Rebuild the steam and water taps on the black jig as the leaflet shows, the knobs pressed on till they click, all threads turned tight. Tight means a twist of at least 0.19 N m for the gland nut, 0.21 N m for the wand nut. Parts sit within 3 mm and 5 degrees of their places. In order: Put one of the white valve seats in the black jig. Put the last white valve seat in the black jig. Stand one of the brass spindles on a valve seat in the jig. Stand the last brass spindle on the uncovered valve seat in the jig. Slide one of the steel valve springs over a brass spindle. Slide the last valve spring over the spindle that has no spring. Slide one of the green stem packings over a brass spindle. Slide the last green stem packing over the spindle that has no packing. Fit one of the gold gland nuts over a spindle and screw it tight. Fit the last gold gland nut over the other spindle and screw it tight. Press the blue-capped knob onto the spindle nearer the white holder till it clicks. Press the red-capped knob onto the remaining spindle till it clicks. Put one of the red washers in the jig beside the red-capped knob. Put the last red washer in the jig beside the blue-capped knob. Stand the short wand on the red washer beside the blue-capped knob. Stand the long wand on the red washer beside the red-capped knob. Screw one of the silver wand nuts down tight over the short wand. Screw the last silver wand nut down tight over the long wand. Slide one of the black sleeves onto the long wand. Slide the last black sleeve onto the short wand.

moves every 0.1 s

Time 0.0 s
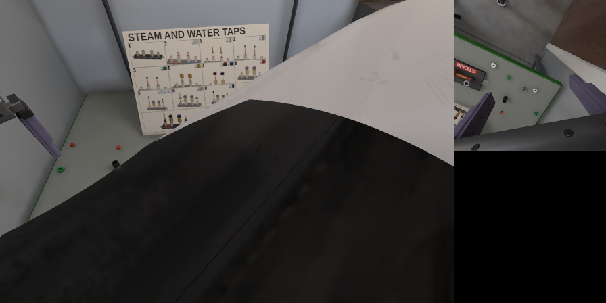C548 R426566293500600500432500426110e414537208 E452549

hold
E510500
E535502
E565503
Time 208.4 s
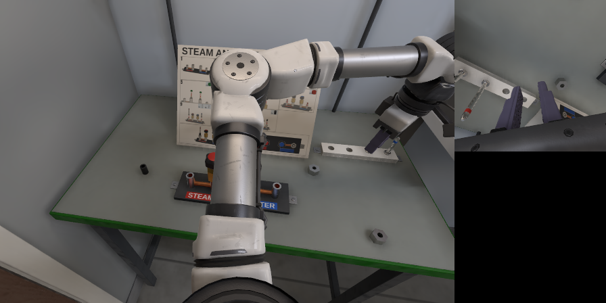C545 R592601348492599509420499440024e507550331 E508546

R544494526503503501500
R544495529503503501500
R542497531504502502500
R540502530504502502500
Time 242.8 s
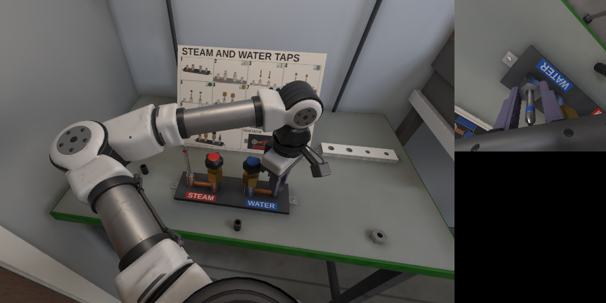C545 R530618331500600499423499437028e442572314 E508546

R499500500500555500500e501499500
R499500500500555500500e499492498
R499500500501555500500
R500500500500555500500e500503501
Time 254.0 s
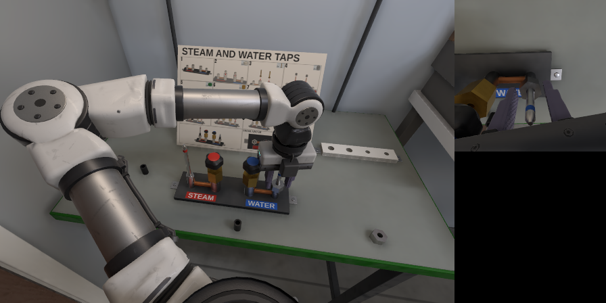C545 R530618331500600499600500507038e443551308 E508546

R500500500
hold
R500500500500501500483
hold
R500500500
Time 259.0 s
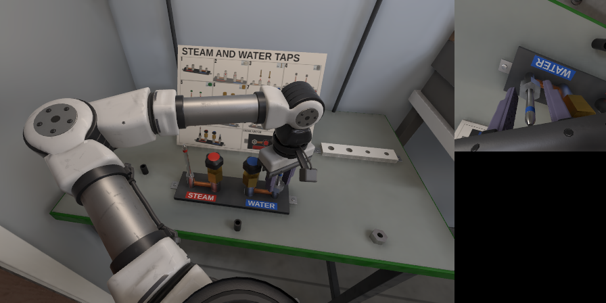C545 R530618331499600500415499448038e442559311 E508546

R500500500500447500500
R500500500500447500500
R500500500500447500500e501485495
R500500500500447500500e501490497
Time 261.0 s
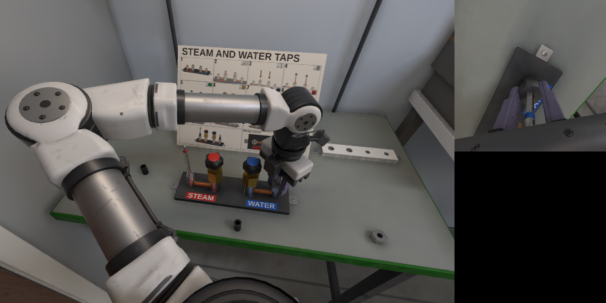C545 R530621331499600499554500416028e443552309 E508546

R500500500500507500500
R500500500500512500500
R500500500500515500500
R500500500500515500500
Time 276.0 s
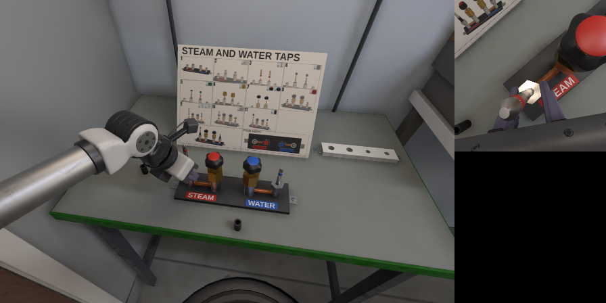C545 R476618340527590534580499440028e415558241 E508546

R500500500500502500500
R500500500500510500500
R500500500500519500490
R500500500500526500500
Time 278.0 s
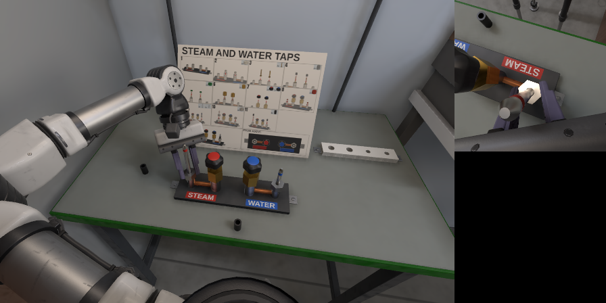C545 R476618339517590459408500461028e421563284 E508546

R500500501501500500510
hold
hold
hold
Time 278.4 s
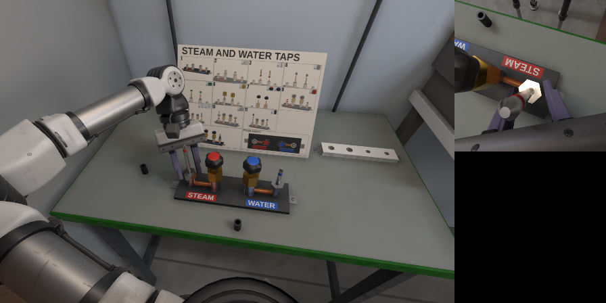C545 R476618339517590459408500462038e421563284 E508546

R500500500500497500500
R500500499500488500500
R500500500500478500500e494495484
R500500500500469500500
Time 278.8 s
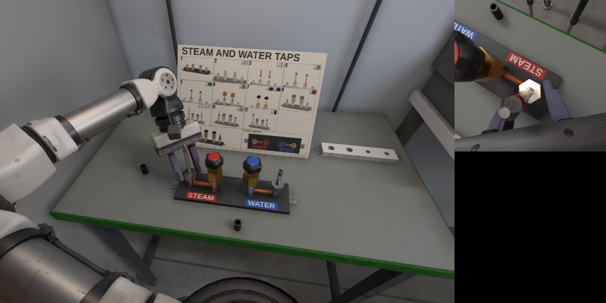C545 R476618339525590464419500442038e420562280 E508546

R500500500500464500500
R500500500500458500500
R501500501500453500500e492488459
R501500501500449500500
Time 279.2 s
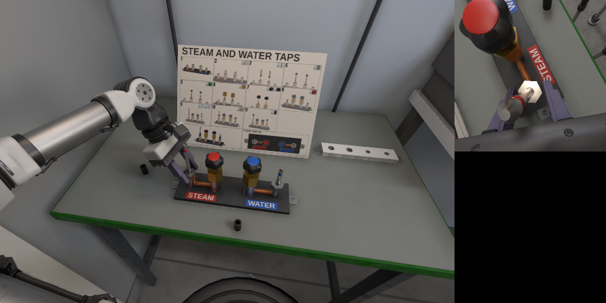C545 R476618339541590486470499405038e416559266 E508546

R500500501500447500500
R499500501500448500500e500482455
R499500500500451500500e500492461
R500499500501456499500e501497469
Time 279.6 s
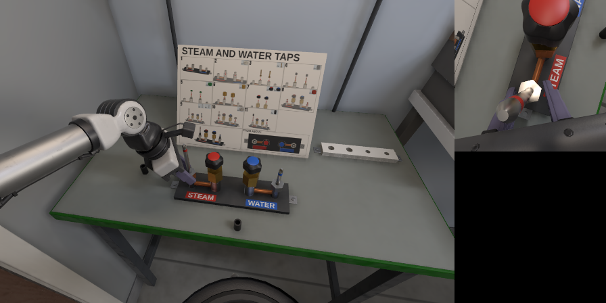C545 R476618340539590518543499410038e416552249 E508546

R500499501501460499500e500500476
R500500501500466500500e499503486
R500500500500472500483e501498491
R500500500500483499500
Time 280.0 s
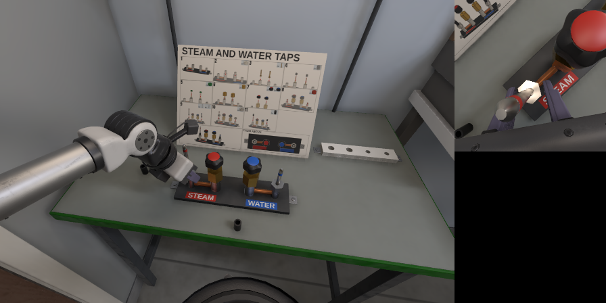C545 R476618340527590534578500438038e416552241 E508546

hold
hold
hold
R500500500
R500500500500502500500
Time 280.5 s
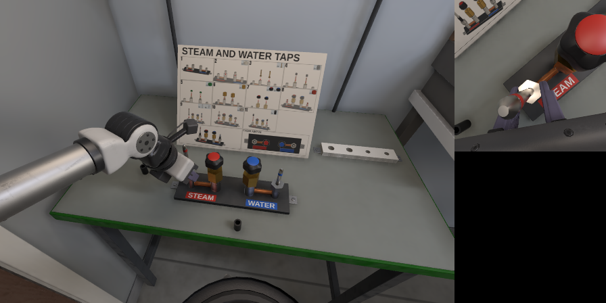C545 R476618340527590535580499440028e416552241 E508546

R500500500500510501500
R500500500499519501490
R500500500500526500500
R500500500500530500500
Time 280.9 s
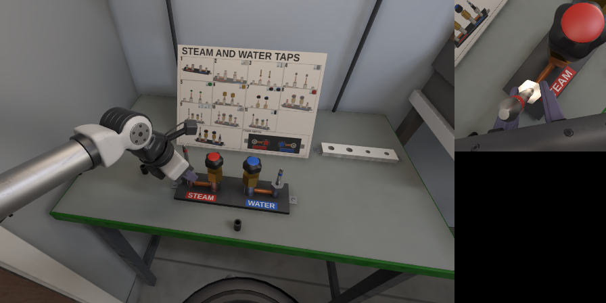C545 R476618340534590527563499422028e414558243 E508546

R500500500500534500500
R500500500500538500500
R500500500500542500500
R500500499500545500500
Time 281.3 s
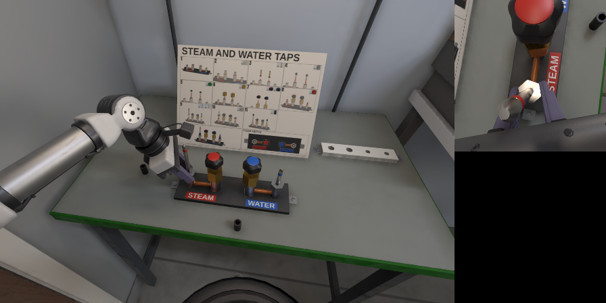C545 R476618339543590504512499401028e412568254 E508546

R500501499500546500500
R500501499500546500500
R500501500500544500500
R500501500500541500500
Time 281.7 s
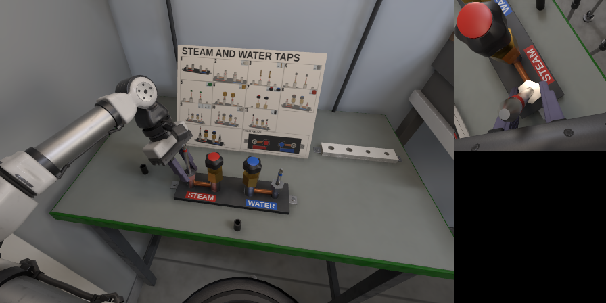C545 R476618339537590477447499415028e415573271 E508546

R500501500500537500500e510491528
R500500500500532500500e511480523
R500500500500528500500e511473517
R500500500500524500500e510480515
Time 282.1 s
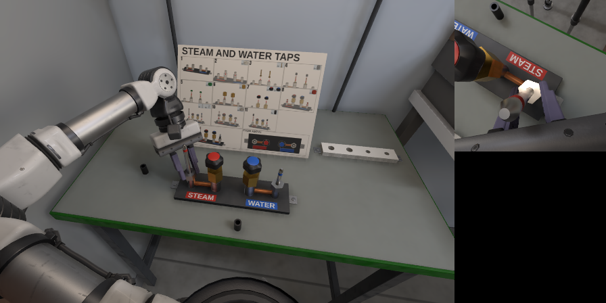C545 R476618339522590462413500450028e419567282 E508546

R500500500500514500500
hold
hold
R500500500500500500510
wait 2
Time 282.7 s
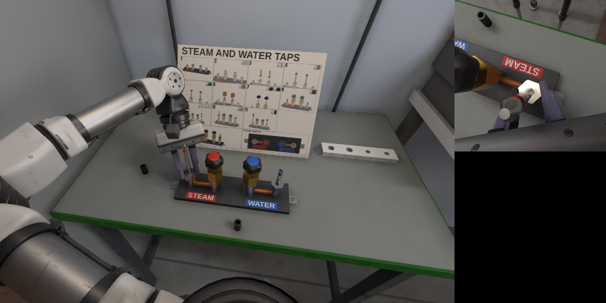C545 R476618339517590459408500461028e421565284 E508546

hold
hold
hold
R500500500500498500500
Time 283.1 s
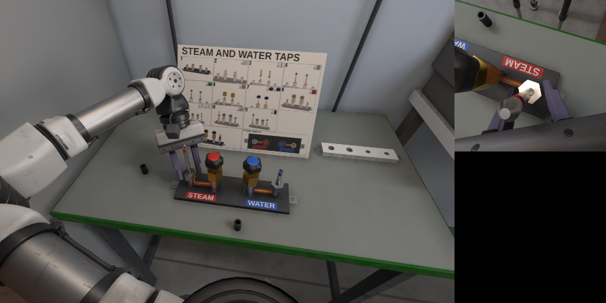C545 R476618339517590459408500461038e421565284 E508546

R500500500500489500500
R500500500500478500500
R500500500500469500500e492495477
R500500500500464500500
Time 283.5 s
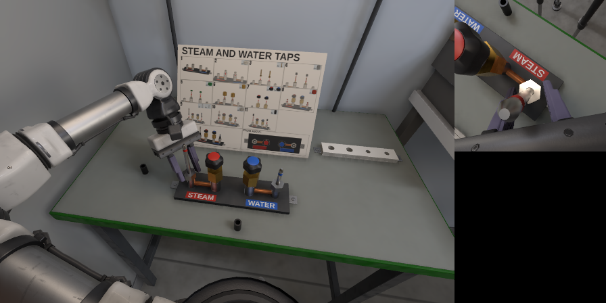C545 R476618339530590468427499432038e419564278 E508546

R501500500500458500500
R501500501501453500500
R500500501501449500500e494484455
R500500501500447500500
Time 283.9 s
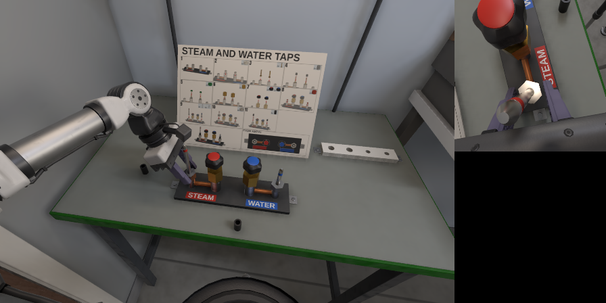C545 R476619339543590495489500401038e415560262 E508546

R500500501500448499500
R499500501500450499500e504482462
R499499500500455499500e503491469
R500499500500461500500e500500478
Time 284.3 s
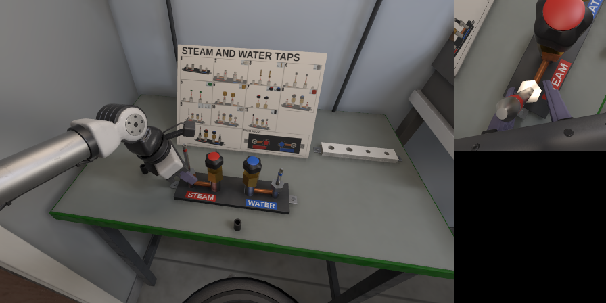C545 R476618340536590524556499417038e416552246 E508546

R500500501500466500500e500500486
R500500501500472500483e501497491
R500500500500483500500
hold
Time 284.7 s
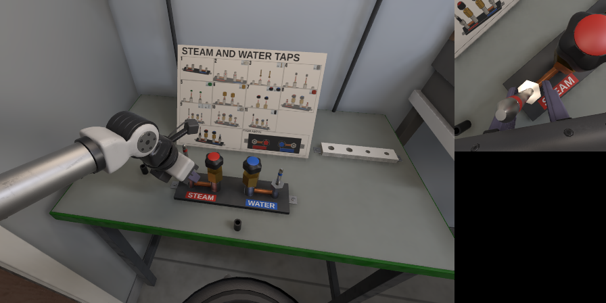C545 R476618340526590534580500440029e417551241 E508546

hold
R500500500
hold
R500500500500502500500
R500500500500510500490
R500500500500519500500
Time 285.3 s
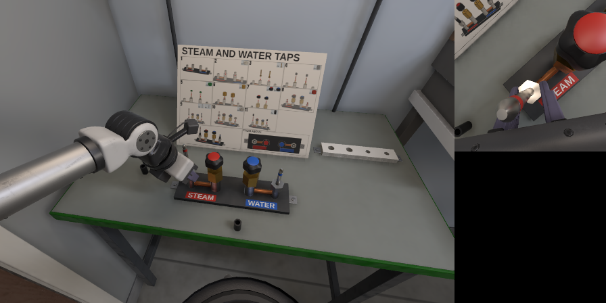C545 R476618340528590533576500435028e416553242 E508546

R500500500500526500500
R500500500500530500500
R500500500500534500500
R500500500500538500500
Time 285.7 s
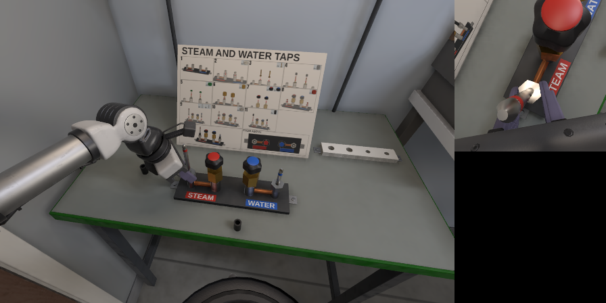C545 R476618340539590518542500409028e413563247 E508546

R500500499500542500500
R500500499500545500500
R500500499500547500500
R500500500500546500500
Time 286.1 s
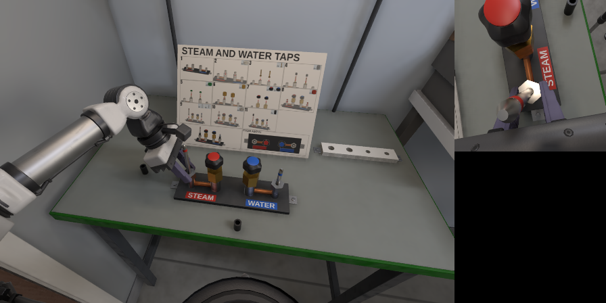C546 R476618339542590490478500403028e413571263 E508546

R500500500500544500500
R500500500500541500500
R500500500500536500500e510491528
R499500500500532500500e511479523
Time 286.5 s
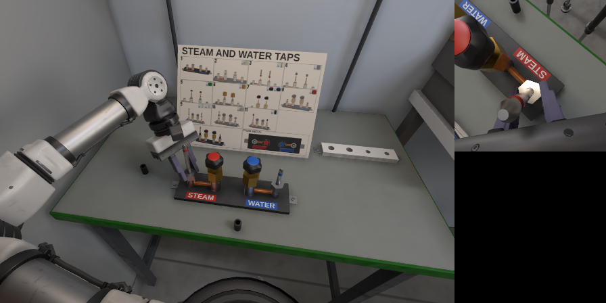C545 R476618339529590467426500433028e417572278 E508546

R500500500500528500500e511474518
R500500500500524500500e511473514
R500500500500514500500
hold
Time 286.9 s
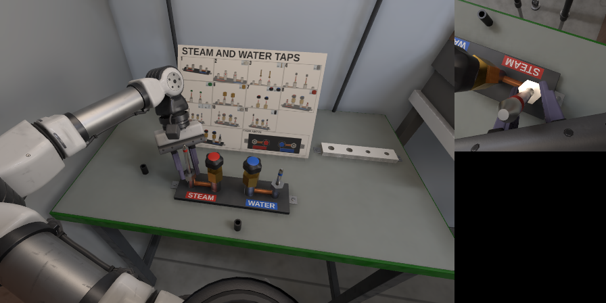C545 R476618339517590460408500461028e421563284 E508546

hold
R500500500500500500510
hold
hold
hold
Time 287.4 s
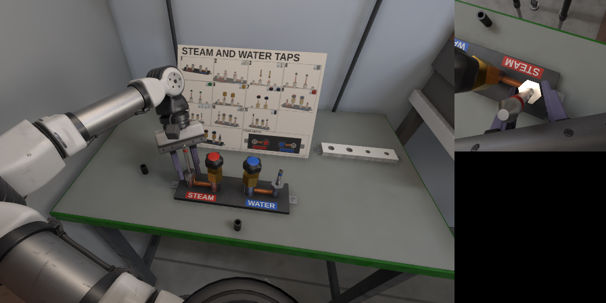C545 R476618339517590459408500461038e421563284 E508546

R500500500500498500500
R500500500500489500500
R500500500500478500500e495495485
R500500500500469500500
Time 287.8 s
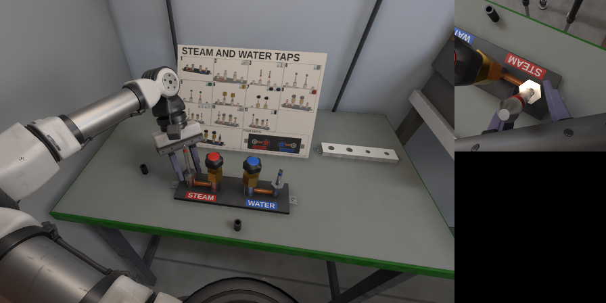C545 R476618339523590463415500447038e420562280 E508546

R500500500500464500500
R500500501500458500500
R501500501500453500500e492487459
R501499501500449500500
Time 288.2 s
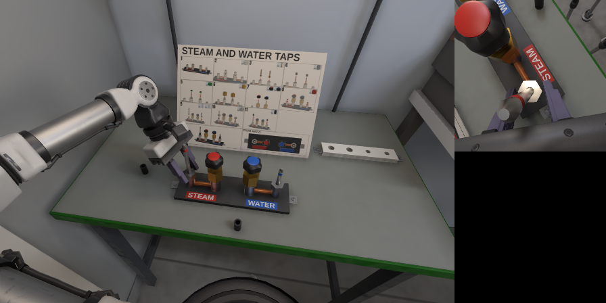C545 R476619339540590482461499408038e416559266 E508546

R500500501500447500500
R499500501500448500500e499487456
R499500500500450500500e500493461
R500500500501455499500e502494469
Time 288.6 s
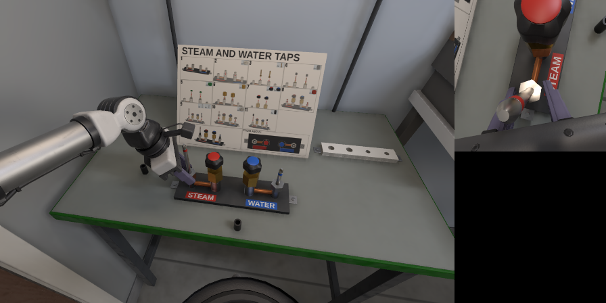C545 R476619340540590515536499407038e416552249 E508546

R500500500500461499500e501497478
R500499501500466500500e500502487
R500500501500472500483e498505490
R500500500500483500500
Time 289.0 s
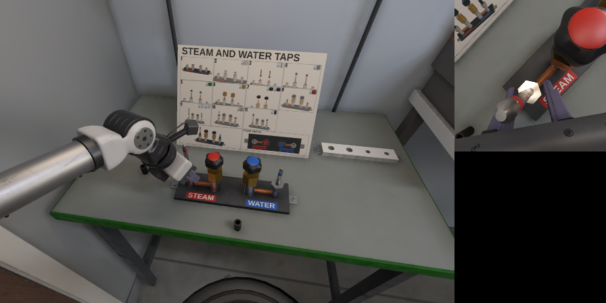C545 R476619340528590533577500436038e416552242 E508546

hold
hold
hold
hold
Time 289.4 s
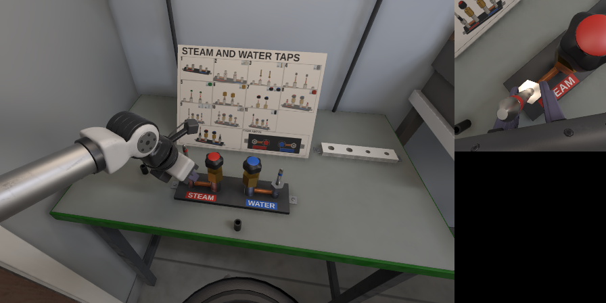C545 R476618340526590534580500440028e416552241 E508546

R500501500500502500500
R500501500500510500500
R500501500500519500490
R500501500500526500500
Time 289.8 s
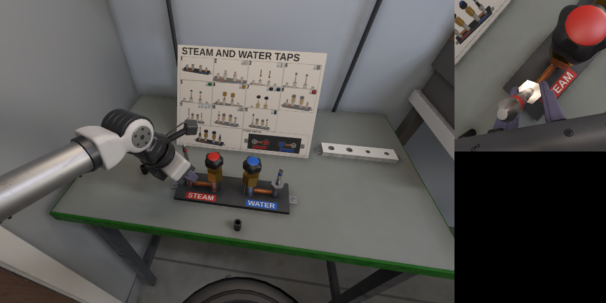C545 R476618340532590529567500426028e415556242 E508546

R500501500500530500500
R500501500500535500500
R500501500500539500500
R500501499500543500500
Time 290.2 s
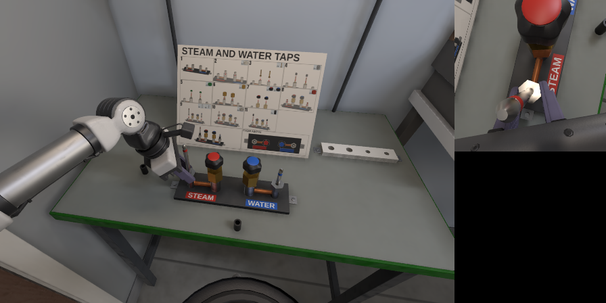C545 R476618339543590509521500402028e412567250 E508546

R500501499500546500500
R500501499500547500500
R500501500500547500500
R500501500500544500500
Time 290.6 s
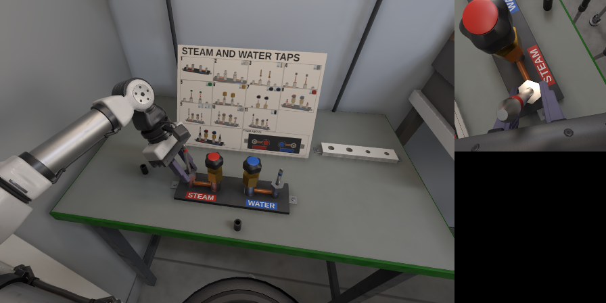C545 R476618339539590480454500411028e414573267 E508546

R500501500500541500500
R499501500500537501500e511493531
R500501500500533501500e512474524
R500501500500529500500e512470519
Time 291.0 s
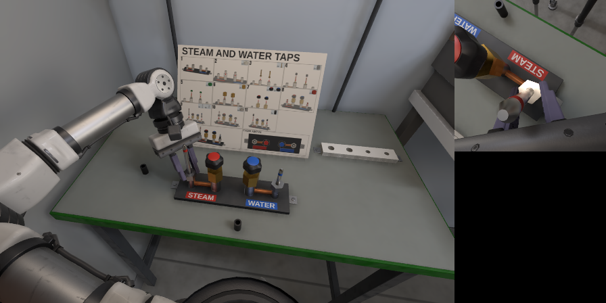C545 R476618339524590463416500446028e418570280 E508546

R499501500500524500500e511475515
R500501500500514500500
R500501500500505501500
hold
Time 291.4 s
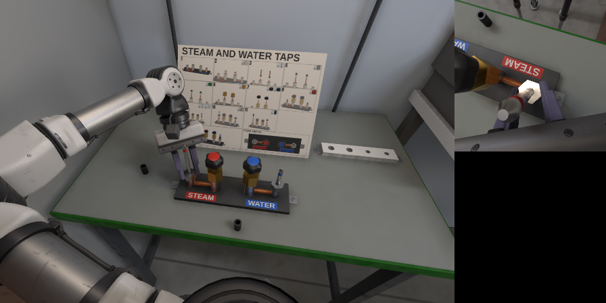C545 R476618339517590459408500461028e421563284 E508546

hold
R500501500500500500510
hold
hold
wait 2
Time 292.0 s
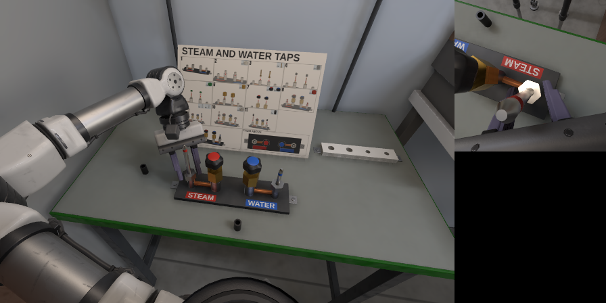C545 R476619339517590459408500462038e421563284 E508546

hold
R500499500500493500500
R500500500500483500500
R500500500500473500500e493495480
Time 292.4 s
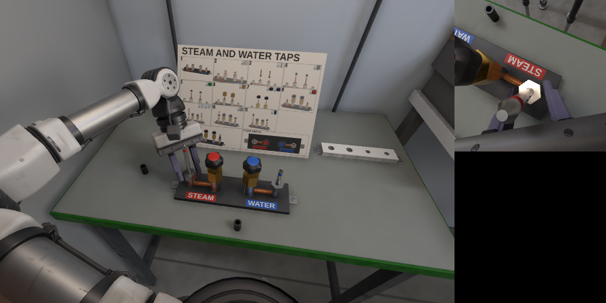C545 R476619339523590463415500447038e420563282 E508546

R500500501500466500500
R501499501500461500500
R501500500500456500500
R500500500500451500500e493486457
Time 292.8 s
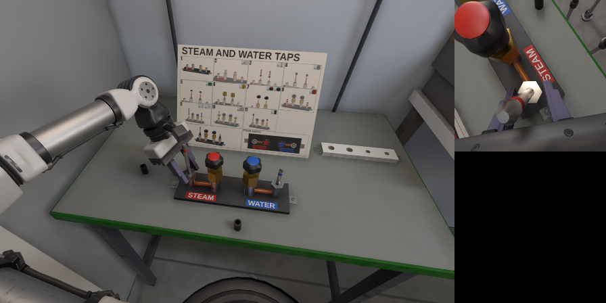C545 R476619339540590482461499408038e416561269 E508546

R500499501500448500500
R500499501500447500500
R500500501500449500500e501485459
R499500501500453499500e501492465
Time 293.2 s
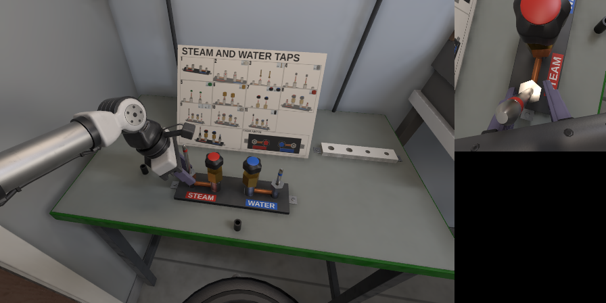C545 R476619340541590514535499406038e416552251 E508546

R499500501500458499500e500500473
R500500500500463500500e499505482
R500500500500468500500e499504488
R500500501500477500483
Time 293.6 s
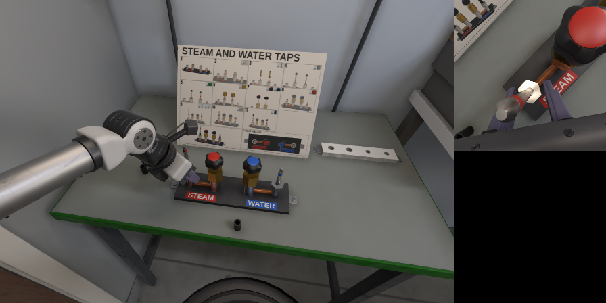C545 R476619340528590533577499436038e416553242 E508546

R500500500500489500500
hold
hold
R500500500
hold
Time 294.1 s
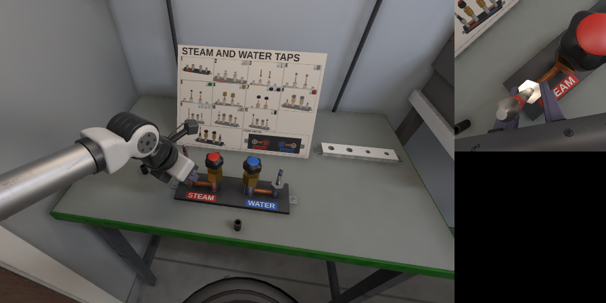C545 R476619340526590534580500440028e417551241 E508546

R500500500500505500500
R500500500500515500490
R500500500500523500500
R500500500500528500500
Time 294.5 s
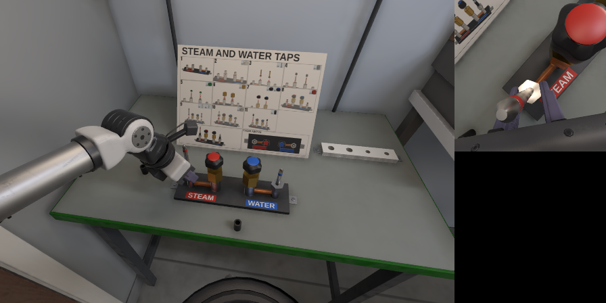C546 R476619340532590529567499426028e415557243 E508546

R500500500500532500500
R500500500500536500500
R501500500500540500500
R500500500500544500500
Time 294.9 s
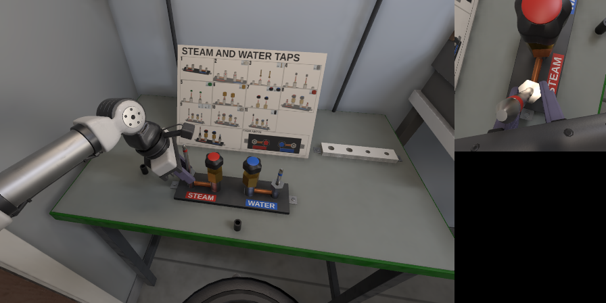C545 R476619339542590508521500402028e412567252 E508546

R500500499500546500500
R500500499500547500500
R500500499500546500500
R500500500500543500500
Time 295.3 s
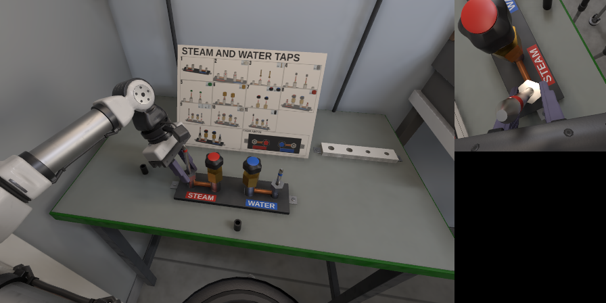C546 R476619339539590480454500411028e414573269 E508546

R500500500500538500500e510498532
R500500500500534500500e511484526
R500500500500530500500e511477521
R500500500500527500500e511473516
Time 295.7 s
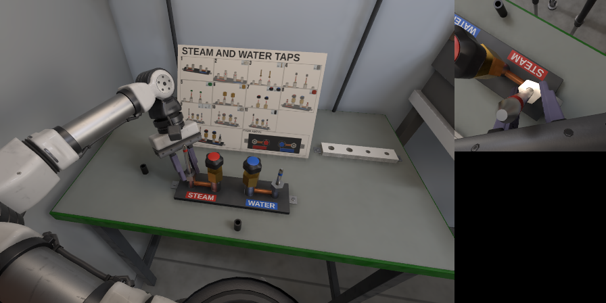C545 R476619339524590463416500446028e419568281 E508546

R500500500500519500500e510477512
R500500500500509500500
hold
hold
